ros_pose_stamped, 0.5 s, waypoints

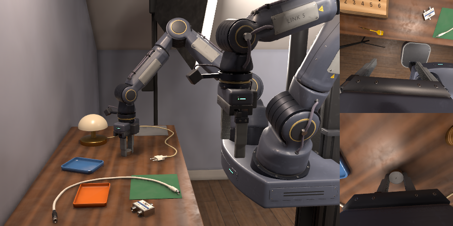R 503 -229 12, 1 0 -100, -51 -86 0, 36. L 261 361 240, 0 0 -100, 0 -100 0, 110. Base. Camera 461 1093 490, -9 -97 -24, -100 9 0
right_pose: {position: {x: 0.5033, y: -0.2291, z: 0.0125}, orientation: {x: 0.965, y: -0.262, z: 0.004, w: 0.001}}
right_gripper: {position: 0.0364}
left_pose: {position: {x: 0.2613, y: 0.3605, z: 0.2399}, orientation: {x: 1.000, y: 0.000, z: -0.001, w: 0.000}}
left_gripper: {position: 0.1100}
base: {forward: 0.0000, left: 0.0000, turn_left: 0.000}

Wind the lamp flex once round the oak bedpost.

right_pose: {position: {x: 0.5032, y: -0.2291, z: 0.0144}, orientation: {x: 0.965, y: -0.263, z: 0.004, w: 0.000}}
right_gripper: {position: 0.0584}
left_pose: {position: {x: 0.2613, y: 0.3606, z: 0.2399}, orientation: {x: 1.000, y: 0.000, z: -0.001, w: 0.001}}
base: {forward: 0.0002, left: 0.0002, turn_left: 0.000}
